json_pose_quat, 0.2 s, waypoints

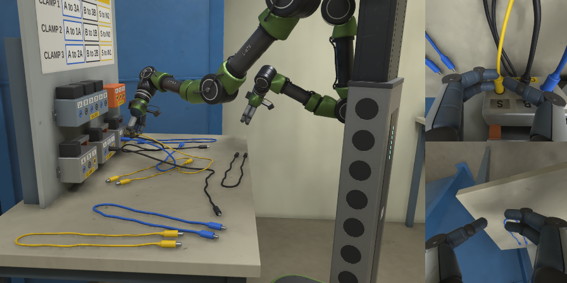R 433 -184 81, 37 14 -92, -35 94 0, 26, tips 0 -22 129, 12 21 131, -12 21 131. L 704 219 62, 22 8 -97, -35 94 0, 6, tips 0 18 127, 12 -3 129, -12 -7 131. Base. Camera -321 1254 405, 52 -82 -25, -84 -54 1
{"right": {"position": [0.433, -0.184, 0.081], "rotation": [0.197, -0.172, 0.965, 0.036], "gripper": 0.026, "thumb": [0.000, -0.022, 0.129], "index": [0.012, 0.021, 0.131], "middle": [-0.012, 0.021, 0.131]}, "left": {"position": [0.704, 0.219, 0.062], "rotation": [0.115, -0.178, 0.977, 0.020], "gripper": 0.006, "thumb": [0.000, 0.018, 0.127], "index": [0.012, -0.003, 0.129], "middle": [-0.012, -0.007, 0.131]}, "base": [0.000, 0.000, 0.000]}

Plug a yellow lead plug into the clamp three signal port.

{"right": {"rotation": [0.194, -0.167, 0.966, 0.035]}, "left": {"position": [0.703, 0.218, 0.061], "gripper": 0.021, "thumb": [0.000, 0.020, 0.130], "index": [0.012, -0.020, 0.131], "middle": [-0.012, -0.019, 0.131]}}
